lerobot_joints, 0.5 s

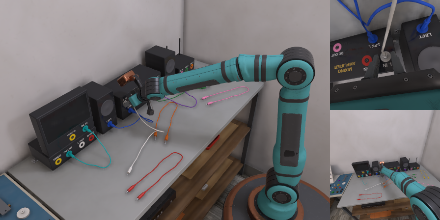R joints -16 3 111 -40 23 51, 804 150 102, 76 -5 -65, 7 100 0, 30. Camera -19 1035 955, 46 -66 -60, -83 -56 -2
{"j1.pos": -15.6, "j2.pos": 2.8, "j3.pos": 111.2, "j4.pos": -40.3, "j5.pos": 22.9, "j6.pos": 51.0, "grip.pos": 27}

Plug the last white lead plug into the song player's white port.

{"j1.pos": -17.0, "j2.pos": -0.2, "j3.pos": 111.1, "j4.pos": -36.1, "j5.pos": 25.9, "j6.pos": 45.6, "grip.pos": 27}
